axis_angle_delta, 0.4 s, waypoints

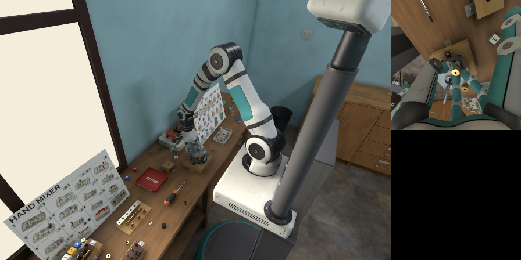R 467 -108 121, -14 1 -99, 25 -97 -5, 16, tips 0 -15 146, 109 -35 133, 10 13 145, -8 14 147, -109 -36 132. Base. Camera -21 662 958, 41 -69 -60, -85 -52 2

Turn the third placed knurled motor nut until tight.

position: 0.0 0.0 0.0; rotation: 0.09 -0.06 -0.99 1.5; gripper: 2.4; thumb: 0.0 -0.4 0.0; index: 0.3 -0.1 -0.3; middle: 0.2 0.3 0.0; ring: -0.2 0.3 0.0; little: -0.2 -0.1 -0.2
base: 0.0 0.0 0.0
